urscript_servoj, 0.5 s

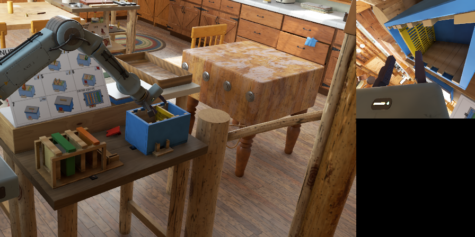R joints -1 52 -3 86 5 -3 -81, 788 -9 168, 72 -3 -70, -68 18 -71, 45. Torso joints 581. Base. Camera -177 -1152 852, 63 65 -43, 75 -65 10
servoj([-0.0252, 0.9024, -0.0493, 1.4927, 0.0825, -0.0588, -1.4213])
rq_move(96)
set_torso([0.581])
set_base([0.000, 0.000, 0.0000])

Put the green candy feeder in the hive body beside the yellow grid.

servoj([-0.1929, 0.7331, -0.2741, 1.6693, 0.3768, 0.3238, -1.0961])
set_base([0.000, 0.000, -0.0001])
